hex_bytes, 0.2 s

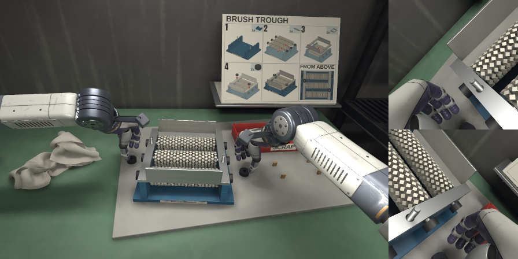R 165 444 496, 0 100 0, -37 0 93, 39, tips 15 20 124, 21 74 125, 4 74 125, -13 75 122, -28 76 110. L -173 446 537, 0 100 0, -18 0 -98, 40, tips 15 -19 124, 21 -74 125, 4 -74 125, -12 -75 122, -27 -76 109. Base. Camera 507, 2 56 83, 100 -4 0

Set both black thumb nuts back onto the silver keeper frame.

7F57FB84E8008008009728008008008008008008008008008008008008008008008007FF844800800800968800800800800800800800800800800800800800800800800800800
